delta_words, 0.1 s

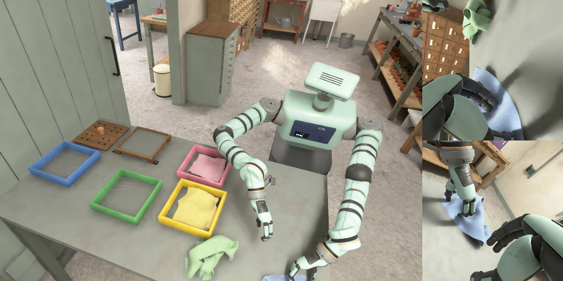R 206 751 450, 3 99 -16, 22 -16 -96, 40, tips 13 13 104, 18 66 105, 3 66 105. L 331 844 331, -3 93 -38, 100 6 6, 40, tips 12 -13 104, 17 -65 105, 4 -66 105. Base. Camera 858, 3 63 77, 100 -4 0

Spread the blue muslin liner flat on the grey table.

R right 0t500500500i500500500 L down 1 tipaway 0 open 1t500500500
